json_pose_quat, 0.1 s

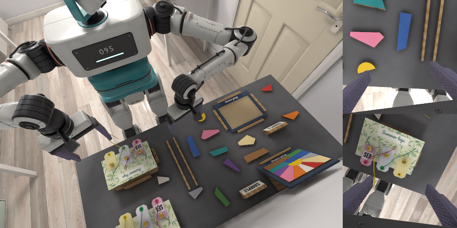R 396 -163 1041, -1 0 -100, 29 -96 0, 111. L 378 190 908, 0 0 -100, 26 -96 0, 128. Base. Camera 680 73 1598, -47 10 -88, 36 93 -9
{"right": {"position": [0.396, -0.163, 1.041], "rotation": [0.001, -0.990, -0.144, 0.004], "gripper": 0.111}, "left": {"position": [0.378, 0.190, 0.908], "rotation": [0.000, 0.991, 0.133, 0.001], "gripper": 0.128}, "base": [0.000, 0.000, 0.000]}

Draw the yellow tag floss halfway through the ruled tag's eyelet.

{"right": {"position": [0.394, -0.162, 1.040], "gripper": 0.105}}
